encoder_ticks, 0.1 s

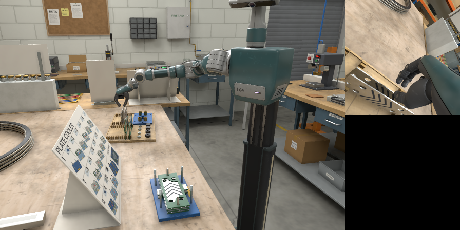R joints 113 125 -112 76 70 -40 -3, 183 -799 112, -4 -21 -98, 75 -66 11, 13, tips 15 32 125, 23 61 125, 6 61 125, -10 40 66, -21 39 60. Torso joints 813. Base. Camera 1009 478 545, -67 -67 -32, -71 71 0
3331,3474,771,2916,2841,1595,2010,13,15,32,125,23,61,125,6,61,125,-10,40,66,-21,39,60,813,0,0,2048

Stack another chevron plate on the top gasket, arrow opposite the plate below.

3346,3473,734,2902,2838,1626,2012,14,15,32,125,23,61,125,6,61,125,-10,40,65,-21,39,60,813,0,0,2048
